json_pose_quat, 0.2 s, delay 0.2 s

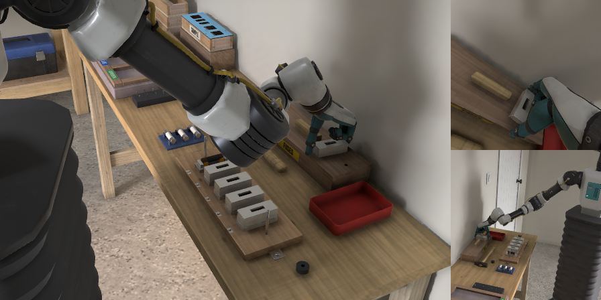R 366 -665 869, 0 0 -100, 34 -94 0, 64, tips 15 -6 124, 15 101 125, 6 44 74, -10 41 65, -22 39 59. Base. Camera -591 -311 1504, 83 -10 -55, -11 -99 1
{"arm": {"position": [0.366, -0.665, 0.869], "rotation": [0.002, 0.985, 0.172, -0.001], "gripper": 0.064, "thumb": [0.015, -0.006, 0.124], "index": [0.015, 0.101, 0.125], "middle": [0.006, 0.044, 0.074], "ring": [-0.010, 0.041, 0.065], "little": [-0.022, 0.039, 0.059]}, "base": [0.000, 0.000, 0.000]}

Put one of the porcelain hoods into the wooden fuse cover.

{"arm": {"position": [0.365, -0.662, 0.886], "gripper": 0.063, "ring": [-0.010, 0.040, 0.066], "little": [-0.021, 0.039, 0.059]}}
